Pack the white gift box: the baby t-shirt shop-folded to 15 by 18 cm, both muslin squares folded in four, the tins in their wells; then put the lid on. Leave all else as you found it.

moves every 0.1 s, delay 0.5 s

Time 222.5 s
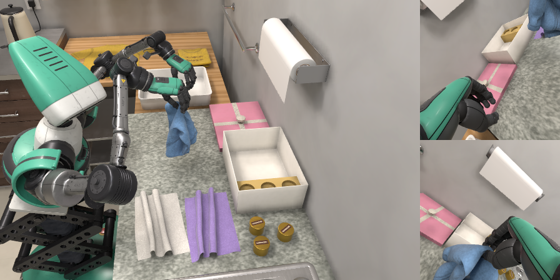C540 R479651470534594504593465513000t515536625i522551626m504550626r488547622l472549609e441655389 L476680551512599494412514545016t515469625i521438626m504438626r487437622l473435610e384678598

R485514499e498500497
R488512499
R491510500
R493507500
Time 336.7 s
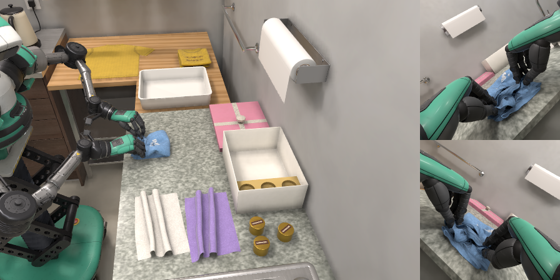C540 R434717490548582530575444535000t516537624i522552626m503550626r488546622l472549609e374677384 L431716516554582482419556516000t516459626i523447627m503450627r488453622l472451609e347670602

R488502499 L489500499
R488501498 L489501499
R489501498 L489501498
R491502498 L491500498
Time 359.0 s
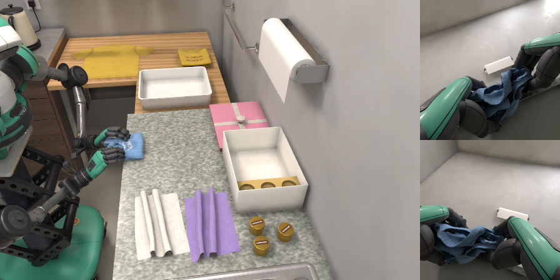C540 R414720490575526560530405504005t516538623i522558627m501557626r487552622l472550609e362693385 L415724510594525475473596496040t515478624i521424625m504421625r487423622l472421609e345693591

L498499501t499500501i500502500l500505500
L498499501500500501500t499502501i500501500m500502500
L497499500t499503501r501504499l500502500
L498499500499500501500t499503501m500501500r501504499l500502500
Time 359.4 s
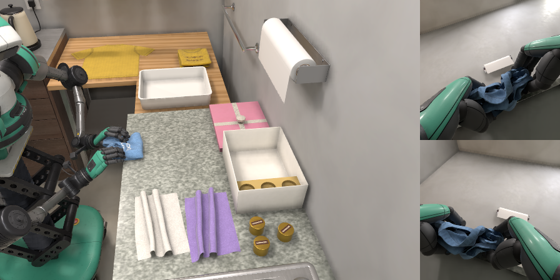C540 R414720490575526560530405504005t516538623i522558627m501557626r487552622l472550609e363693385 L414723510593526475472596496009t517459620i521436624m504433624r487431622l472430609e344693592

L498499500t499503501i500500501
L498499500500500501500t500503501i500499501
L498499500
Lr500503499
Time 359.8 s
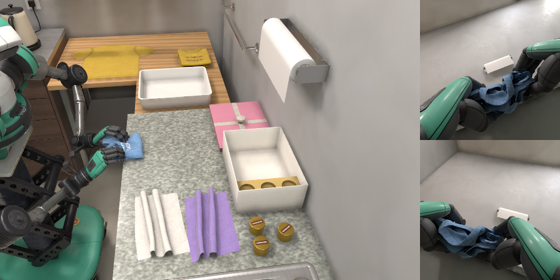C540 R414720490575526560530405504005t516538623i522558627m501557626r487552622l472550609e362693385 L414722510593527475471596496011t516462622i521437624m504435625r487436622l472436609e344692593

hold
Lt500501501
Lr500502500
Lt500501500
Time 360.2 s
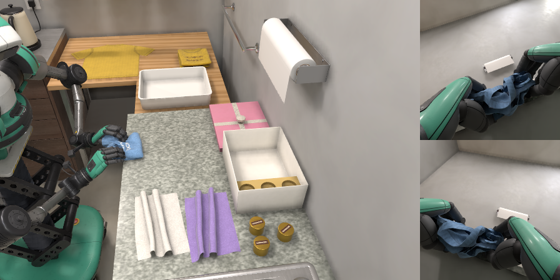C540 R414720490575526560530405504005t516538623i522558627m501557626r487552622l472550609e362693385 L413722510593528475470595496015t515466623i521437625m504435625r488438622l472438609e343692593

Li500501500r500503500l500501500
Lm500501501
hold
Lt500499500
hold
hold
hold
Lm500501499
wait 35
L500499500t500496499i500502499m500502500
Lt501483494i500509497m500505498
L500498500t503469486i499517493m500509496
L500498500t505463479i499521491m500512495
L500498500t505468481
L500498500l500501500
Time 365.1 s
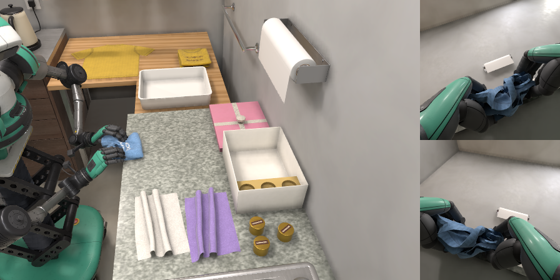C540 R414720490575526560530405504005t516538623i522558627m501557626r487552622l472550609e362693385 L413722510593528475470595496016t515468624i521437625m504436625r487440623l472440609e343692593

L499497501t505469482i500522491m501511496r500502499l500502500
Lt505468481i500523490m501512495r500503500
L500498500t506468481l501502500
Li501525490m501513495r500502500
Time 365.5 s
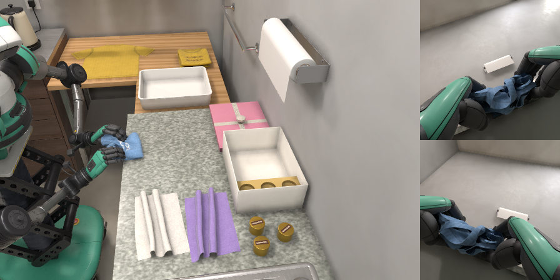C540 R414720490575526560530405504005t516538623i522558627m501557626r487552622l472550609e362693385 L413721510593528475470595496003t515458621i520440624m504439624r487441622l472440609e343691594

Lt503468480i491522491r500502499l500502500
L500499500
Lt507468480i500525489m501513494r500502500
Ll500501500
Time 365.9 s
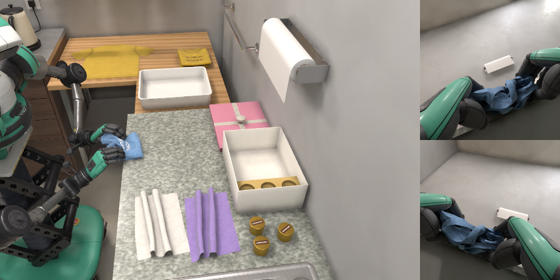C540 R414720490575526560530405504005t516538623i522558627m501557626r487552622l472550609e362693385 L412720510593528475470595496002t515456621i519439625m504439625r487443622l472441609e343691594

hold
Lm501514494
hold
Lt507467480i499526488
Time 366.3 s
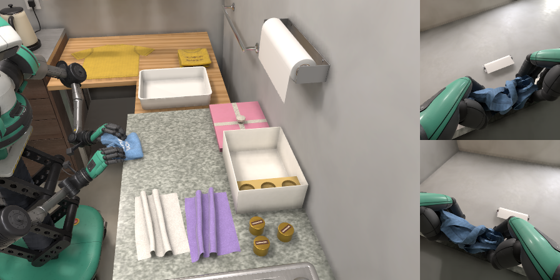C540 R414720490575526560530405504005t516538623i522558627m501557626r487552622l472550609e362693385 L412719510593528475470595496001t513456621i517439625m503440625r487445621l472443609e343691594

hold
Lr500501500l500501500
hold
hold
hold
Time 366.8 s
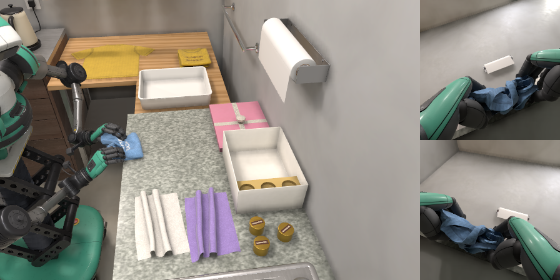C540 R414720490575526560530405504005t516538623i522558627m501557626r487552622l472550609e362693385 L412719510593528475470595496001t514456621i520439625m503440625r487446622l472444609e343691594

hold
hold
hold
Ri497471486
hold
hold
Rt505542475
hold
hold
Rl500499500
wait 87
R500499500 L500498500500500501500
R500495500 L500495500
R501490500500500502500r501493497e503493496 L502490500500500501500
R502485500500500503500i497470486 L503487500499500502500
R504482500500500503500 L505485501499501504500
R507481500499499505500m503484493r501495498 L508484502500501505500
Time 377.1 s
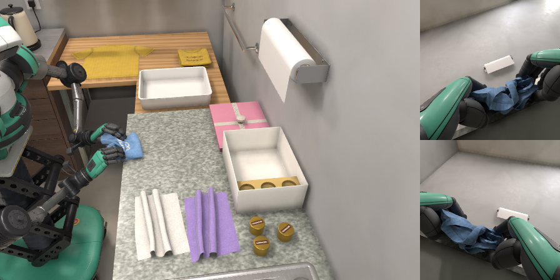C540 R414720490575526560530405504005t516538624i522558627m501557626r487552622l472549609e362693385 L412719510593528475470595496001t516455621i523439626m503440625r487446622l472445609e343691594

R512480502498499508500 L514482502500501507500
R517480502498499510500 L521482504499500510500m501514494
R521480502498499511500t505544474i497469485 L526482504500501512500e507481507
R524479502497499511500m505485492 L528482504500501512500e508479507
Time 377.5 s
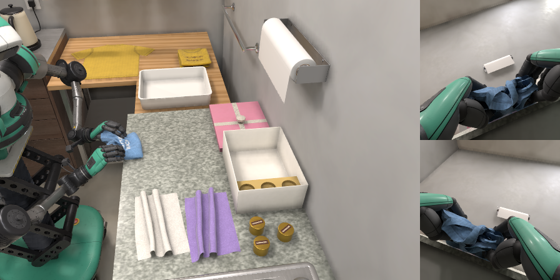C540 R414716490574528560532406504004t517538624i522559627m501557626r488548621l472549609e363691384 L413716510592530475468595495000t516455621i523439626m503440625r487446622l472445609e343689596

R524478502497498511500 L527481504500501511500r500501500e508480505
R522478502497498510500 L525480504500501511500
R522479503497499510500m499484492 L524480503501501510500t505466479
R523478503497499509500t504545473 L524480503501501510500
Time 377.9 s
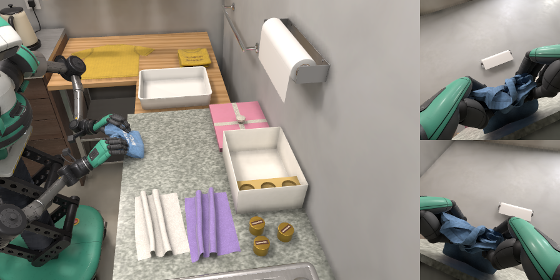C540 R420709491570538561543410507004t516537624i521558627m500555626r488547621l472549609e364686381 L419709511588540474457590495000t516455621i523439626m503440625r487447622l472445609e343684599

R524478502497499509500e513479502 L524481503501501510500
R524478502497499509500e514477503 L524481503501501509500
R524478502497498509500e514477504 L524480502501501509500i496527488l500501500
R523479502497498509500e513477505 L524480503501501509500
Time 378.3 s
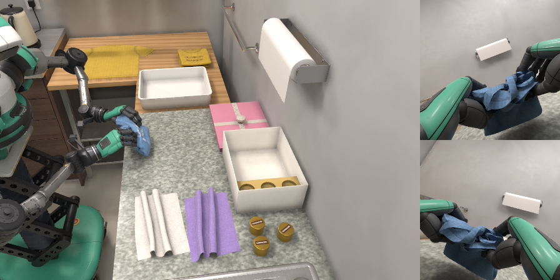C540 R430700492561551560556418511004t518537624i522557627m508556626r488545620l472549609e368679379 L431701513579555473442581496000t516456621i523440626m503441626r487447622l472445609e346675601

R523478503497499508500 L523480503501502509500m501514493
R523477503496499508500 L523479503502502509500r500501500
R523478502496498508500 L522480503502502509500
R523478503496498508500 L522480502502502508500t506465478m502514494e512474493
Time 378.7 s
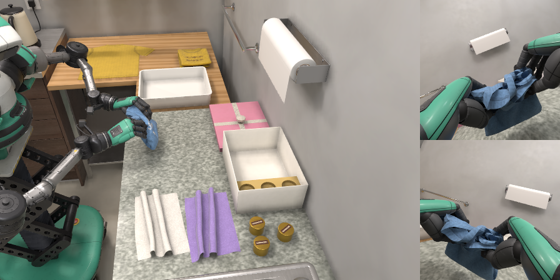C540 R440691493553561559567427516004t518536624i522556627m509556626r488545620l472549609e373670380 L441693514570566472431572498000t516456621i523440626m503441626r487447622l472445609e350668601

R524478502496498508500 L523480502502501508500
R523478502496498508500 L523480503502501509500
R522479503496498507500e508466514 L522481503502502509500
R522481503496498507500 L521482503503502508500
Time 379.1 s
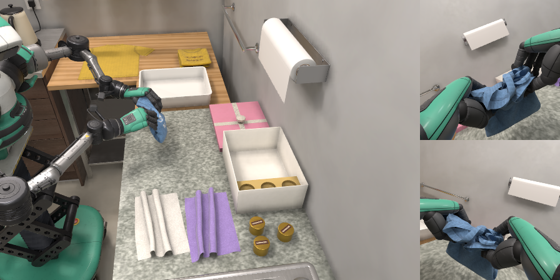C540 R450682494543570557575437521004t518536624i522556627m509555626r488545620l472549609e379660383 L451685515560575472422562501000t516456622i523440626m503441625r487448622l472446609e356659600

R521482502496498507500 L520483502502501507500
R519485502497499506500 L518486502502501506500
R516487502498499505500 L515488501502501505500
R513490501498499504500 L512491501501501504500
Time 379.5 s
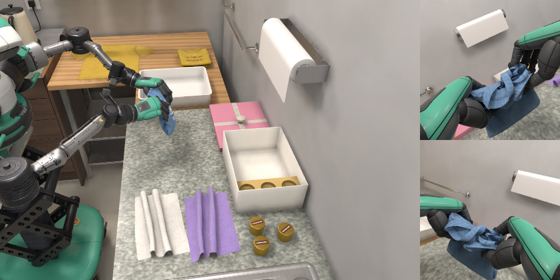C540 R460673495532578553581448527004t518536625i522556627m509555626r488545620l472549609e384648388 L461677516549583473415552504000t516456622i523440626m503442626r487448622l472446609e361648595

R509492501498499503500 L509493501501501503500
R505495501 L506495501
hold
R500499500
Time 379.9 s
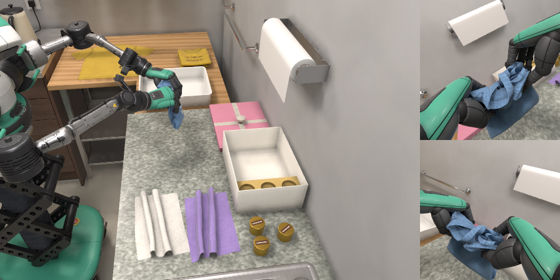C540 R469666496523583550585457532004t518536625i522556627m509555626r488545620l472549609e387636395 L470670517539588474410542508000t516456622i523440626m503442626r487448622l472446609e366640589

hold
hold
hold
L500499500
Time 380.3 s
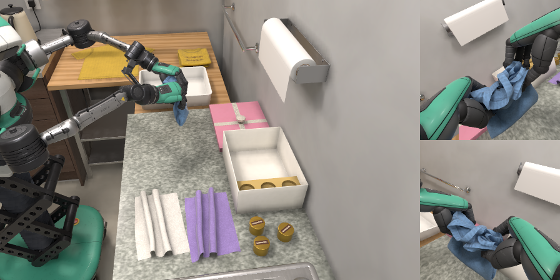C540 R473663497519586548586462534004t518536625i522556627m509555626r488545620l472549609e389633400 L474667517534591475408538510000t516456622i523440626m503442626r487448622l472446609e369638586

hold
B501498500
L500500500 B505493500
B511486500
R502501497500500501500 L502501498501500501500 B518478500
L503502497 B523470500
B527464500
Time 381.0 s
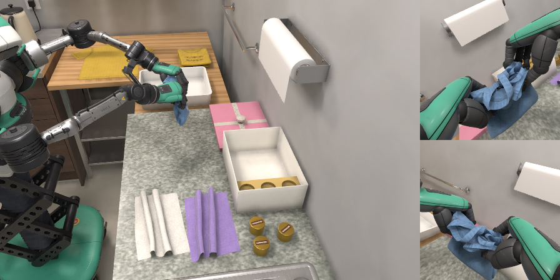C540 R474663497519586548586462534004t518536625i522556627m509555626r488545620l472549609e389633400 L474666517535590475408538510000t516456622i523440626m503442626r487448622l472446609e369638586

B531461500
B533458500
B534456501
B534456501
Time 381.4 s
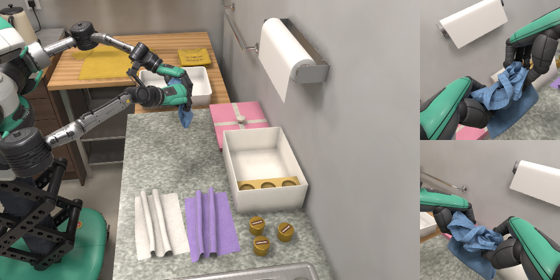C540 R480662491519586548586462534004t518536625i522556627m509555626r488545620l472549609e394633395 L480666511534591475408538510000t516456622i523440626m503442626r487448622l472446609e374637580

R500500499 B533458500
B530462500
B526467500
B520474500
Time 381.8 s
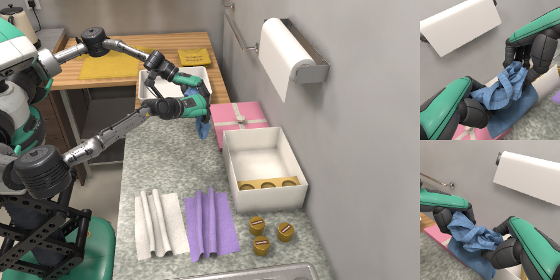C540 R496663474519586548586462534004t518536625i522556627m509555626r488545620l472549609e409633379 L496666495534591476408537510000t516456622i523440626m503442626r487448622l472446609e389637565

B515481500
B509489500
hold
hold
